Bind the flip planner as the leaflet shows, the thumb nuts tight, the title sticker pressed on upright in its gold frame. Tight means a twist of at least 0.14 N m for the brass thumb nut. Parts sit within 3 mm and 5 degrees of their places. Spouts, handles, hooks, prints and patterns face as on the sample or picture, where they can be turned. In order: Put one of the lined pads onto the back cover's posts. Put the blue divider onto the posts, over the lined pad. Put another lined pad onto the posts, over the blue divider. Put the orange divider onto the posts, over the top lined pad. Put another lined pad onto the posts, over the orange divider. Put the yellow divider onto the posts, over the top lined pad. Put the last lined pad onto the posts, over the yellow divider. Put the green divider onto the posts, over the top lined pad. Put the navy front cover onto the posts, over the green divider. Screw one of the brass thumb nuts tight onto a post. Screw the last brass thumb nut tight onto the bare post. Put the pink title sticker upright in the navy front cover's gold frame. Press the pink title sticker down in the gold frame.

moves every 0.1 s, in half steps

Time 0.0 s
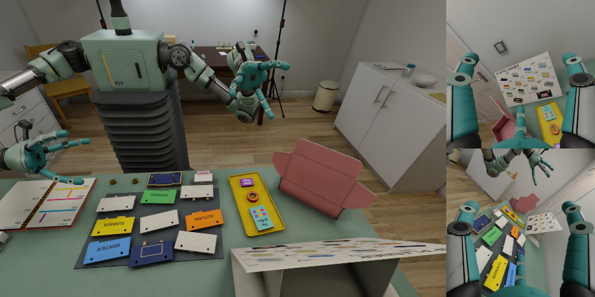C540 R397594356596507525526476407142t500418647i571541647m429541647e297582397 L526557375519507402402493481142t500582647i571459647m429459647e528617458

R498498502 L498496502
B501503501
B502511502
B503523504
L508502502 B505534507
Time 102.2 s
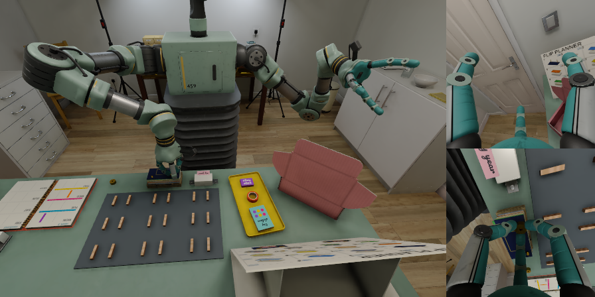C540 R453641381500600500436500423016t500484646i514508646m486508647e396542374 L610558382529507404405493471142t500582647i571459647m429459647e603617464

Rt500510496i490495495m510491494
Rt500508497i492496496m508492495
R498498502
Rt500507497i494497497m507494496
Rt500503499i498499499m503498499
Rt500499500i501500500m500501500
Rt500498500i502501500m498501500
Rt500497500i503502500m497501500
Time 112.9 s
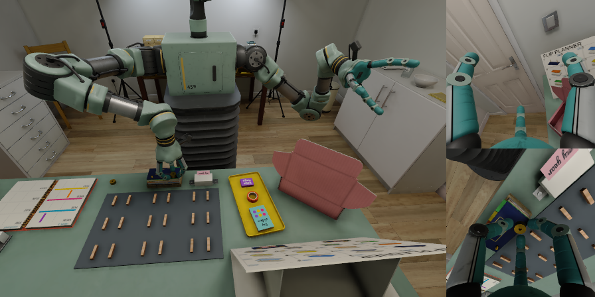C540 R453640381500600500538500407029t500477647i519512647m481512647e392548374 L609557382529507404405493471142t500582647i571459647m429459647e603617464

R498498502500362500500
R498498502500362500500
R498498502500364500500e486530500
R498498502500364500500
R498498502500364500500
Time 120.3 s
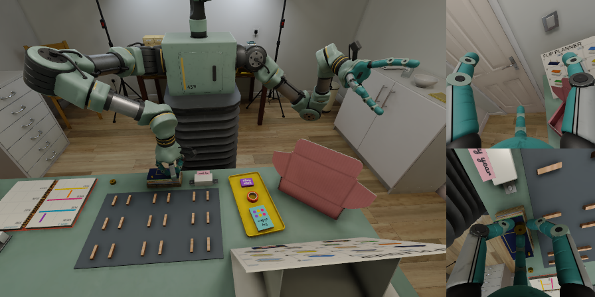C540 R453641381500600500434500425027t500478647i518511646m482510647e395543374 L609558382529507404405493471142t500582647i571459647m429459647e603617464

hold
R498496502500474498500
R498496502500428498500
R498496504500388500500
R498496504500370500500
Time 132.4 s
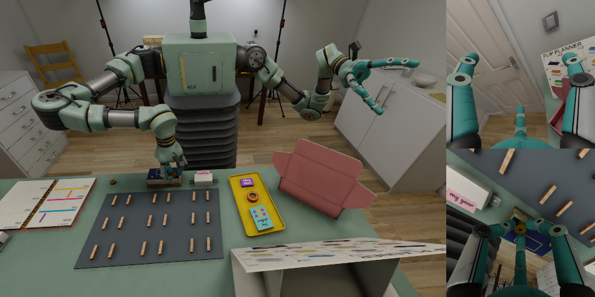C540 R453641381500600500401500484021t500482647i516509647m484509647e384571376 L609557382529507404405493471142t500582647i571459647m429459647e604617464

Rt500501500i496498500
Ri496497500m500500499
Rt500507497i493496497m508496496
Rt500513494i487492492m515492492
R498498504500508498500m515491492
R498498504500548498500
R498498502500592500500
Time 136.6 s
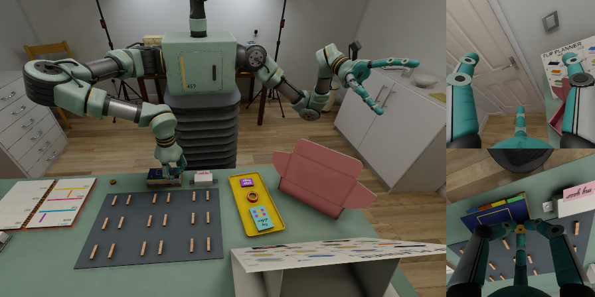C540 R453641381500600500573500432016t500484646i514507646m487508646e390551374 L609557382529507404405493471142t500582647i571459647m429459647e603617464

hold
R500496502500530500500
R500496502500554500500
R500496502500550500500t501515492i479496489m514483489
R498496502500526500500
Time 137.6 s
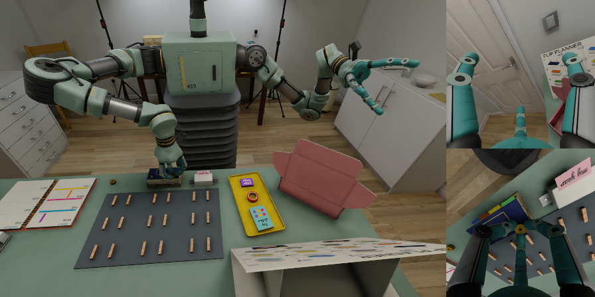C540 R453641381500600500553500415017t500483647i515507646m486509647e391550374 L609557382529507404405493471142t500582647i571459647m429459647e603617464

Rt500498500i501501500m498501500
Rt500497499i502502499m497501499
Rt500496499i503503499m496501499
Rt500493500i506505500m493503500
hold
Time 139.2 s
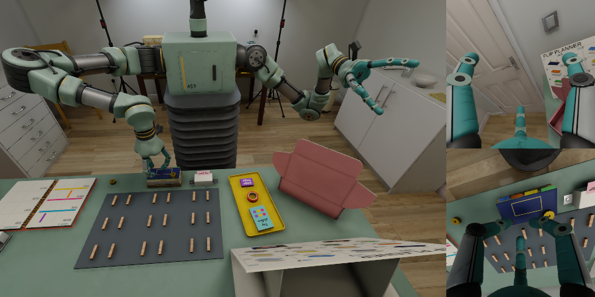C540 R436634380500600500579500439036t500474647i522512646m478513647e371547385 L609557382529507404405493471142t500582647i571459647m429459647e603617464

R388512500500432500500
R388512500500432500500
R388512498498432500500
R388510500498432502500
R394510500498434502500
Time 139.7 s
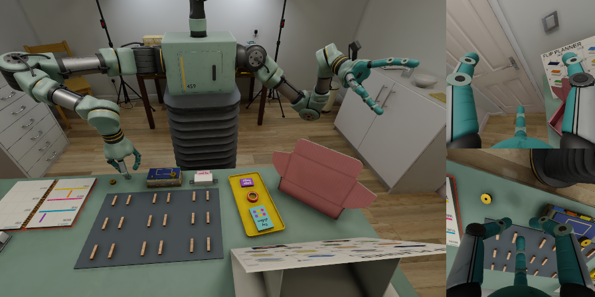C540 R410637380501600500599499488036t500474647i522512646m478513647e348555406 L609557382529507404405493471142t500582647i571459647m429459647e603617464

R404510500500440502500
R424508500500454502500
R448504500500468500500
R472500500500482500500
hold
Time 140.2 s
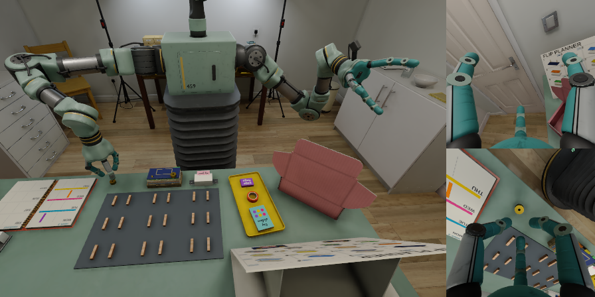C540 R394639380501600500598499522036t500474647i522512646m478513647e340560420 L609557382529507404405493471142t500582647i571459647m429459647e603617464

hold
hold
hold
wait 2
R502498500
hold
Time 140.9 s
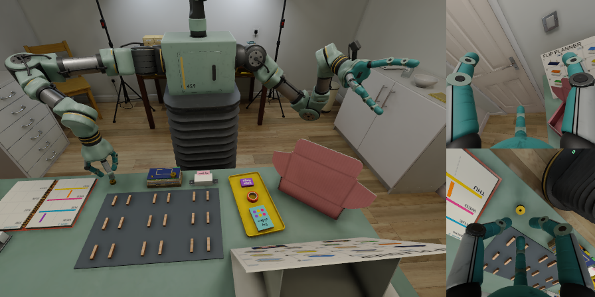C540 R394639379500600500597500523036t500474647i522512646m478513647e340560420 L609557382529507404405493471142t500582647i571459647m429459647e603617464

hold
hold
R496510508
R490524514
R486538518
R486544516
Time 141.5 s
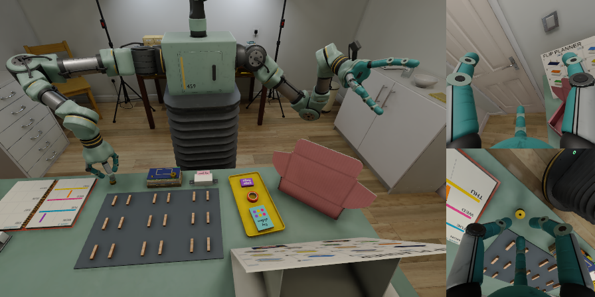C540 R393643381500600500597500523036t500474647i522512646m478513647e339561421 L609557382529507404405493471142t500582647i571459647m429459647e603617464

R490542512
R494538508
R498532504
R500526502
R500514502
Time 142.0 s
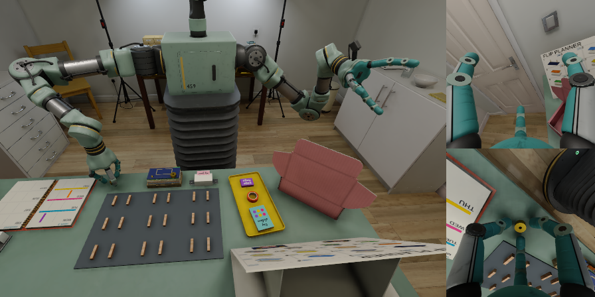C540 R391652382500600500597500522036t500474647i522512646m478513647e339564420 L609557382529507404405493471142t500582647i571459647m429459647e603617464

hold
R500498502
R500498502
hold
Rt500504500i497499501m504498500
Rt500505500
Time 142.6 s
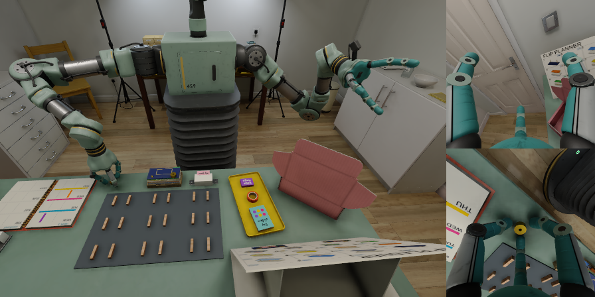C540 R391653382500600500597500522032t500476647i521512647m479512647e340564420 L609557382529507404405493471142t500582647i571459647m429459647e603617464

Rt500505500i496498500m504497500
Rt500505500i495497500m504497500
Rt500505500i495497500m504497500
Rt500505500i495497500m505498500
Rt500505500i495497500m505498500
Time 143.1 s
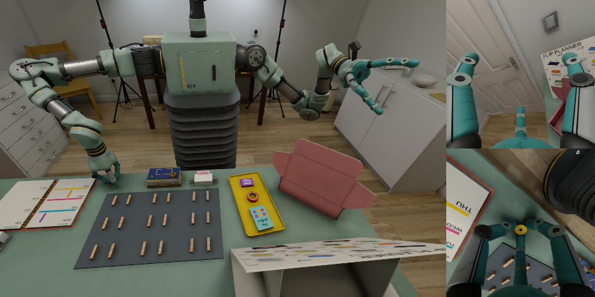C540 R391653382500600500597500522019t500483647i515509647m484509647e340564420 L609557382529507404405493471142t500582647i571459647m429459647e603617464

Rt500501499i498499499m502499499
Rt500504498i494497497m505496497
Rt500507496i490494494m509494494
Rt500509496i488493494m511493494
Ri489494494
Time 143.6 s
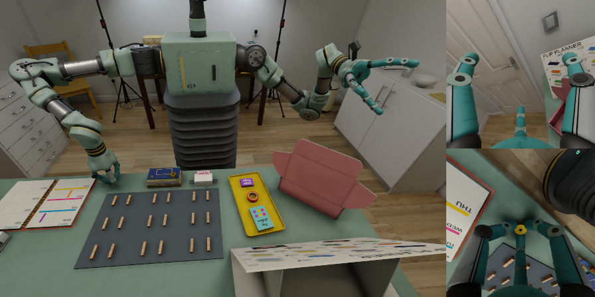C540 R391653382500600500597500522017t500484646i514508646m486508646e340564420 L609557382529507404405493471142t500582647i571459647m429459647e603617464

hold
hold
R500478502
R500458502
R500430500
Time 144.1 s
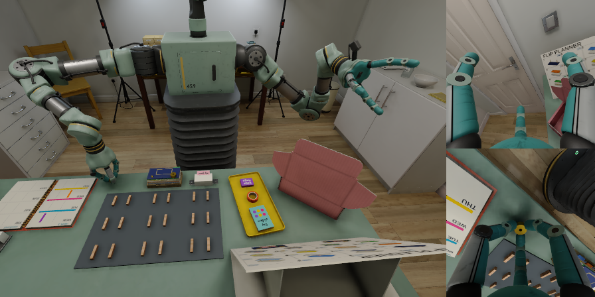C540 R391649382500600500597500522017t500484646i514508646m486508646e339564421 L609557381529507404405493471142t500582647i571459647m429459647e603617464

R502416502500498500500
R508408500500484500500
R518412500500466502500
R534436500500436502500
R548464498500412500500
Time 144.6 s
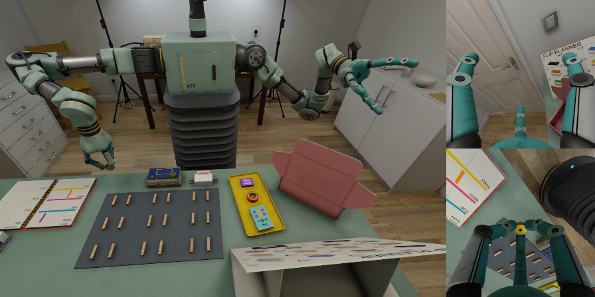C540 R395631382500600500588500547017t500484646i514508646m486508646e338559422 L609557382529507404405493471142t500582647i571459647m429459647e603617464

R554486498500396500500e526482448
R556496498500392500500
R556498498500392500500
R556500500500392500500
R556498500500394498500
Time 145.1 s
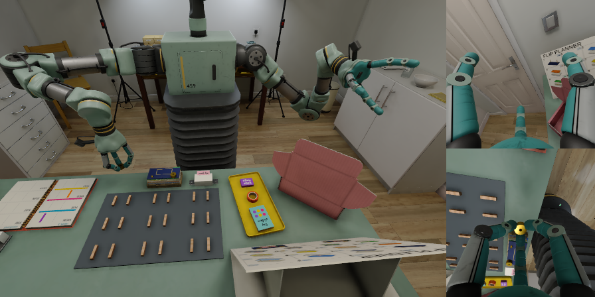C540 R408630381500600500522500597017t500484646i514508646m486508646e345556410 L609557382529507404405493471142t500582647i571459647m429459647e603617464

R554498498500394498500
R552498498500394498500
R550500498500392500500
R550500498498392500500e542502452
R548500498498392500500t500509496m509493495
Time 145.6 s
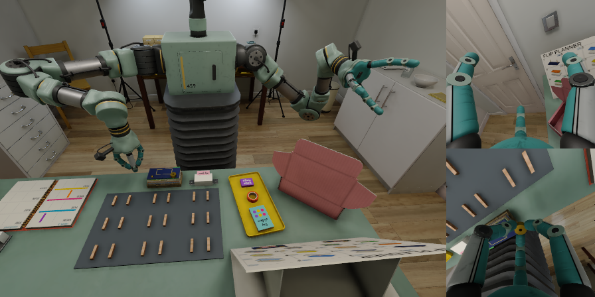C540 R420631380500600500442500581017t500484646i514508646m486508646e353558399 L609557382529507405405493471142t500582647i571459647m429459647e603617464

R548500500500392500500
R546500500500392500500
R546500500500394498500
R542500498500400498500
R534500500500420498500
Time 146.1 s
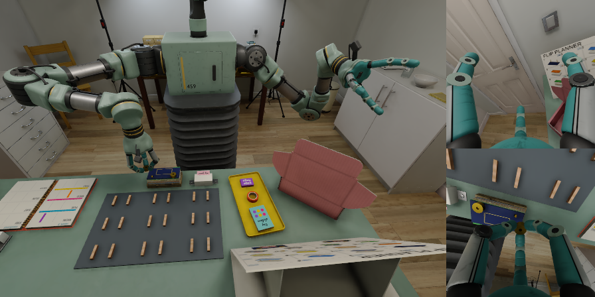C540 R431631380500600500401500512017t500484646i514508646m485508646e362560390 L609557382529507405405493471142t500582647i571459647m429459647e603617464

R524500500500442500500
R512500502500468500500
hold
hold
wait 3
R496498502
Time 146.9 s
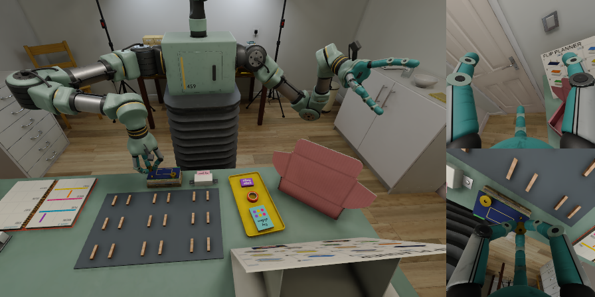C540 R433632379500600500400500492017t500484646i514508646m485508646e364561388 L609557382529507404405493471142t500582647i571459647m429459647e603617464

hold
hold
hold
R498510502
R498524502
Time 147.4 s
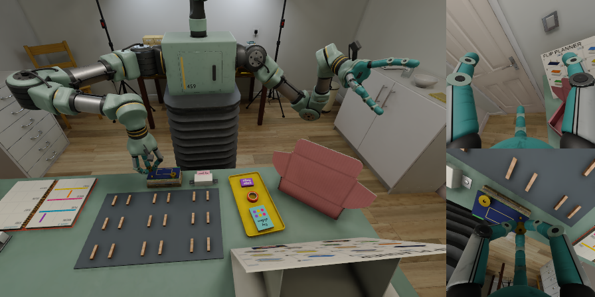C540 R433633379500600500400500492017t500484646i514508646m485508646e364562388 L609557382529507404405493471142t500582647i571459647m429459647e603617464

R498536502
R498536502
R498528502
R498518502498498500500
R500512502
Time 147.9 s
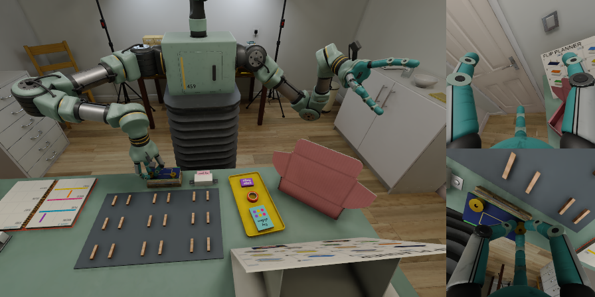C540 R433640379500600500400500492017t500484646i514508646m485507646e364567388 L609557382529507404405493471142t500582647i571459647m429459647e603617464

R500508502
R498506502
hold
Ri491494495m510494495
hold
R498500502
R498500502500508500500t500511495i489493494m511493494
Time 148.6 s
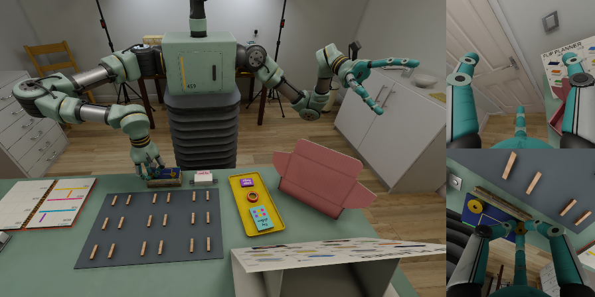C540 R433641379500600500400500492017t500484646i514508646m485508646e364568388 L609557382529507404405493471142t500582647i571459647m429459647e603617464

R498500502500550500500i488493494m512493494
R498500502500596500500
R498500502500628500500t500511494m512492493
R498500502500638500500
R498500502500640500500
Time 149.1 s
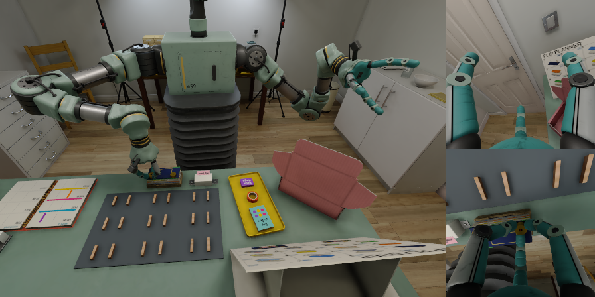C540 R433641379500600500425500566016t500484646i514508646m486508646e365566387 L609557382529507404405493471142t500582647i571459647m429459647e603617464

R498498502500638500500
R498498502500638500500
R498498502500638498500
R498498502500638498500
R498498502500638500500
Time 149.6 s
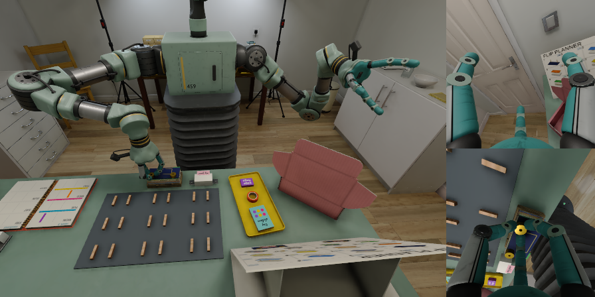C540 R433641379500600500523500597016t500484646i514507646m486508646e366562387 L609557382529507404405493471142t500582647i571459647m429459647e603617464

R500498502500638500500
R500498502500640500500
R500498502500640500500
R498498502500638500500
R498498502500638500500
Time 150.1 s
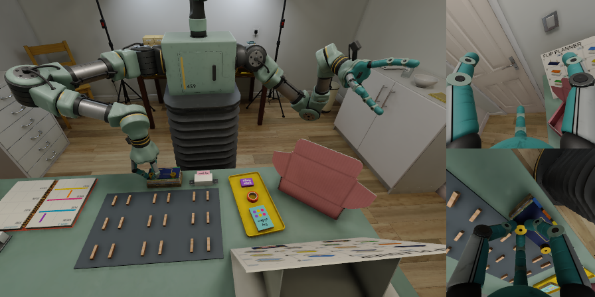C540 R433641380500600500597500524016t500484646i514508646m486508646e367558386 L609557382529507404405493471142t500582647i571459647m429459647e603617464

R500498502500638500500t500511495i487494493m511491494
R500498502500638500500
R498498502500638500500
R498498500500638500500
R498498500500640500500
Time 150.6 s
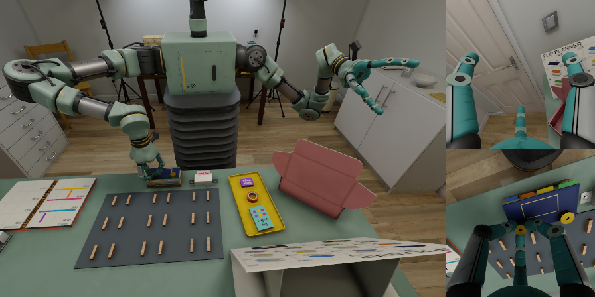C540 R433641380500600500566500425016t500484646i514508646m485508646e369554385 L609557382529507404405493471142t500582647i571459647m429459647e603617464

R498498500500640500500
R498498502500638500500
R498498502500638500500
R498498502498638500500
R498498502498640500500
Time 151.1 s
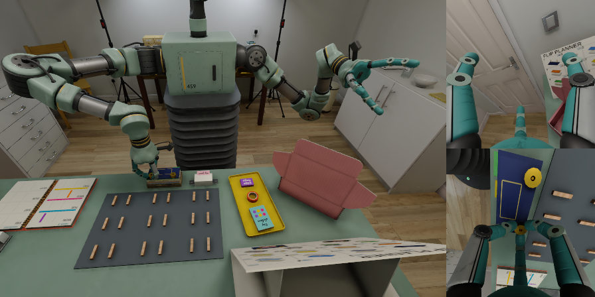C540 R433641379500600500464500407016t500484646i514508646m485508646e370550384 L609557382529507404405493471142t500582647i571459647m429459647e603617464

R498496502500630500500
R498498502500590498500
R498498502500544500500
hold
hold
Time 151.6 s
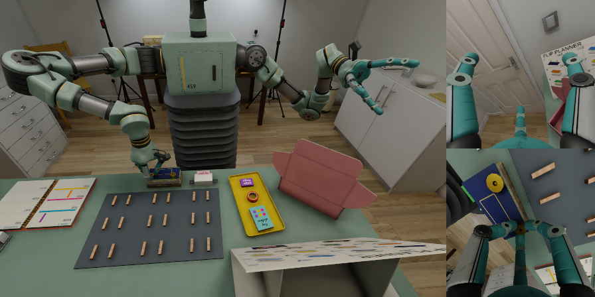C540 R433641379500600500423500436016t500484646i514508646m485508646e371548384 L609557382529507404405493471142t500582647i571459647m429459647e603617464

hold
Rt500506498i494496497m506496497
Rt500501500i499500500m501500500
Rt500499500i501501500m499501500
Rt500497500i502501500m497501500
Rt500496499i503502499m497501499
Rm497501500
Rt500498500
Ri502501500m498501500
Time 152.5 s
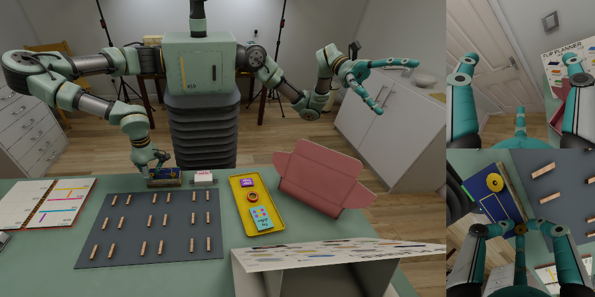C540 R433641379500600500423500436026t500479646i518510646m482510646e371548384 L609557382529507404405493471142t500582647i571459647m429459647e603617464

R500496502500476498500t500499501i501501501
R500496502500432500500m499501500
R498496502500392500500t500499500
R498496502500372500500
R498496502500368500500
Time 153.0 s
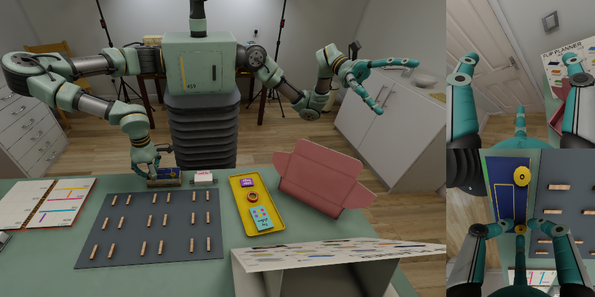C540 R433640379500600500468500405029t500478646i519511647m480511646e370550385 L609557382529507404405493471142t500582647i571459647m429459647e603617464

R498498502500368500500
R498498502500368500500
R498498502500368500500
R500498502500366500500
R500498502500366500500
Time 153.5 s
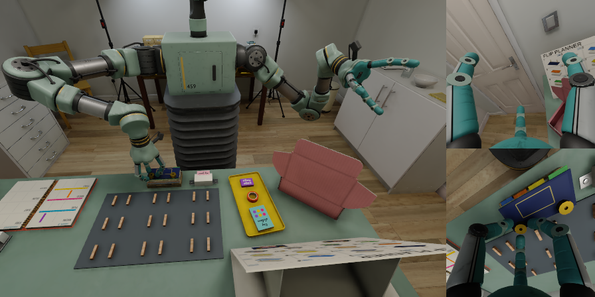C540 R433640379500600500566500425029t500478646i519511647m480511646e369553385 L609557382529507404405493471142t500582647i571459647m429459647e603617464

R500498502500368500500
R498498502500368500500
R498498502500368500500
R498498502500368500500
R498498502500368500500
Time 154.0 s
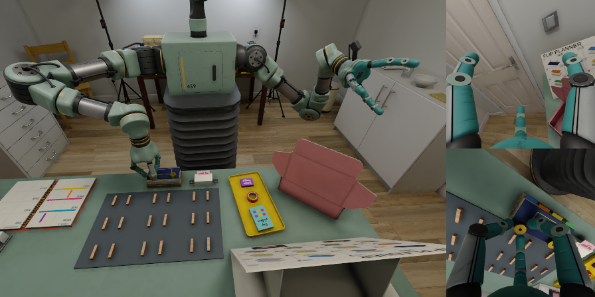C540 R433640380500600500598500519029t500478646i519511647m480511646e368557386 L609557382529507404405493471142t500582647i571459647m429459647e603617464

R498498502500368500500
R500498502500366500500
R500498502500366500500
R500498500500368500500
R498498502500368500500
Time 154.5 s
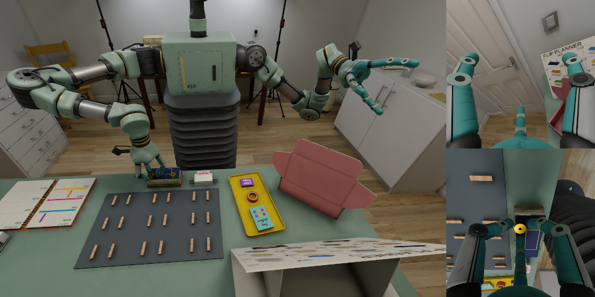C540 R433640380500600500532500595029t500478646i519511647m480511646e367560386 L609557382529507404405493471142t500582647i571459647m429459647e603617464

R498498502500368500500
R498498502500368500500
R498498502500368498500
R498498502500368498500
R498500502500368500500
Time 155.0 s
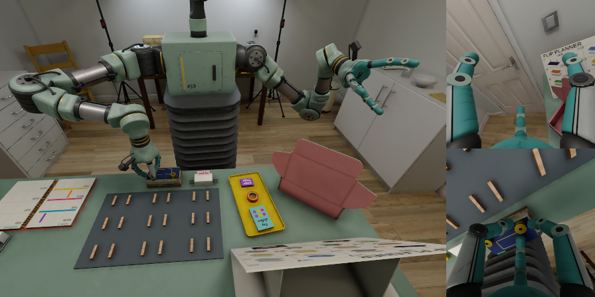C540 R433640379500600500435500576029t500478646i519511647m480511646e365564387 L609557382529507404405493471142t500582647i571459647m429459647e603617464

R500500502498366500500
R500500502500366500500
R498500502500368500500
R498500502500394500500
R498498502500438500500
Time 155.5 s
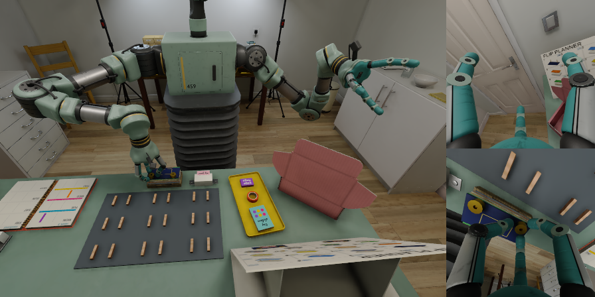C540 R433641380500600500401500485029t500478646i519511647m480511646e365569388 L609557382529507404405493471142t500582647i571459647m429459647e603617464

R500498502500476500500
hold
hold
R498498502
Rt500505500i495497500m504498500
hold
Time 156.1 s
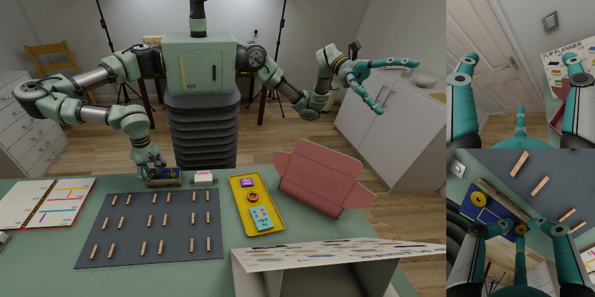C540 R433641380500600500403500475027t500479646i518511647m481510646e365569388 L609557382529507404405493471142t500582647i571459647m429459647e603617464

Rt500505500i495497500m504498500
Rt500505500i499499499m504498500
Rt500499500m504498500
Rt500501500i498499499m501500500
Rt500505498i492495497m505497498
Rt500509497i488493495m509495495
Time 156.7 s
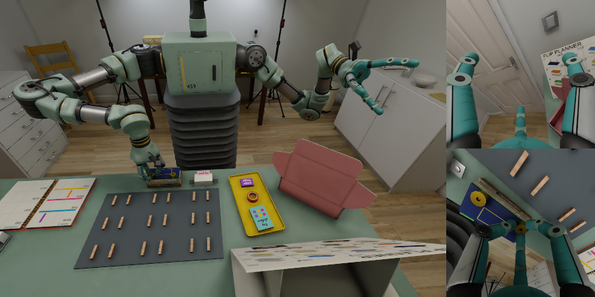C540 R433641380500600500403500475018t500483647i515509647m486508647e365569388 L609557382529507404405493471142t500582647i571459647m429459647e603617464

R500498502500524498500t500507497i490494496m508496496
R500498502500568500500t500508496i489494495m509495495
R498498502500608500500
R498498500500628500500
R498498500498632500500t500508496i488494493m509494494
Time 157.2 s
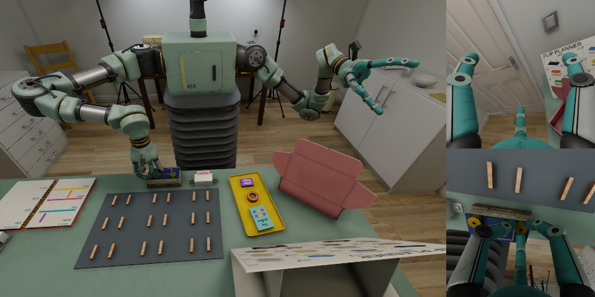C540 R433641380500600500408500539017t500484646i515508647m486508646e365567388 L609557382529507404405493471142t500582647i571459647m429459647e603617464

R498496502498634500500t500509496i486493493m511493494
R498498502500632500500t500511495i485492492m512492493
R500496502500632500500
R500496502500632500500i486493492
R500496502500634500500
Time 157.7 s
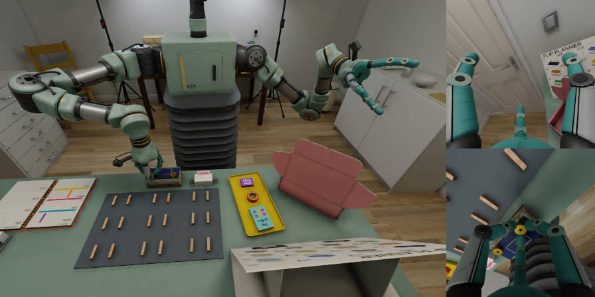C540 R433641380500600500488500599016t500484646i514508646m486508646e366563387 L609557382529507404405493471142t500582647i571459647m429459647e603617464

R498498502500634500500
R498498502500632500500
R498496500500632500500
R498496502500632500500
R498496502500634500500
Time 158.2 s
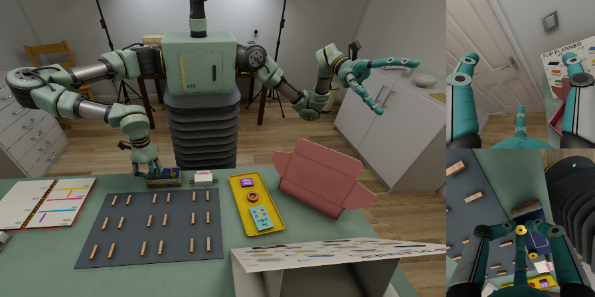C540 R433641379500600500580500560016t500484646i514509646m486508646e367560386 L609557382529507404405493471142t500582647i571459647m429459647e603617464

R498498502500632500500
R500498502500632500500
R500498502500632500500
R500496502500632500500
R498496502500634500500
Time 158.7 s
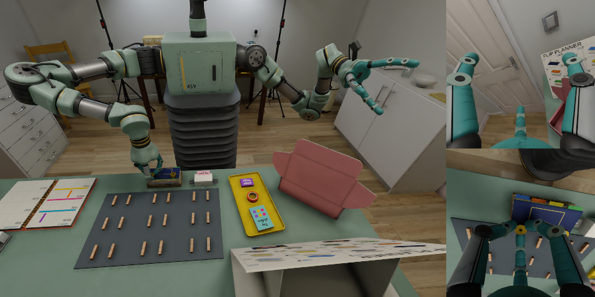C540 R433641379500600500592500462016t500484646i514508646m486508646e368556385 L609557382529507404405493471142t500582647i571459647m429459647e603617464

R498496500498634500500
R498498502500632500500
R500496502500632500500
R498496502500632500500
R500496502498632500500
